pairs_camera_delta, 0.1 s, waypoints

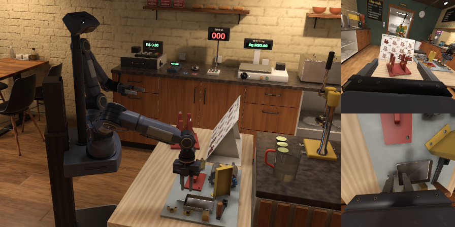R 69 319 1416, 1 95 30, 97 6 -25, 24. L -199 -137 2054, 94 21 -28, -32 23 -92, 110. Base. Camera 886, 3 -93 -36

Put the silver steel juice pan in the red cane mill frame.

R: position x=+5 y=+8 z=-2 rotation rx=+3.4 ry=-2.6 rz=+1.3 | L: position x=+0 y=+0 z=+0 rotation rx=+0.0 ry=+0.0 rz=-0.1 | base forward=+0 left=+0 turn_left=+0.0
